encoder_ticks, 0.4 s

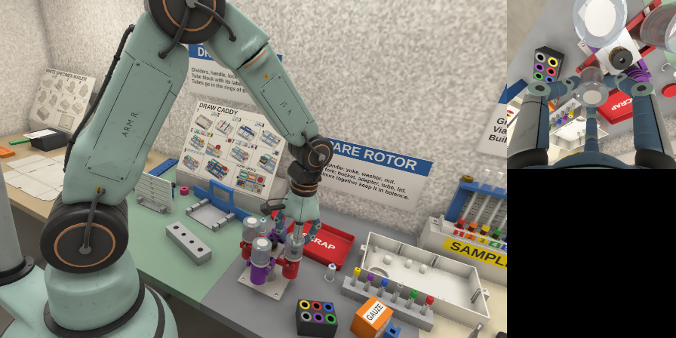R joints 39 17 119 4 40 -61, 321 -265 1008, 1 -2 -100, 95 33 1, 40, tips 0 -27 146, 25 14 146, -25 15 146. Torso joints 311. Base. Camera -231 -401 1474, 81 39 -44, 47 -88 8
2493,2239,3399,2098,2498,1350,40,0,-27,146,25,14,146,-25,15,146,311,0,0,2048

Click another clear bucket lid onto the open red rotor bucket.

2491,2259,3402,2100,2477,1349,25,0,-8,138,-1,0,132,1,0,132,311,0,0,2048
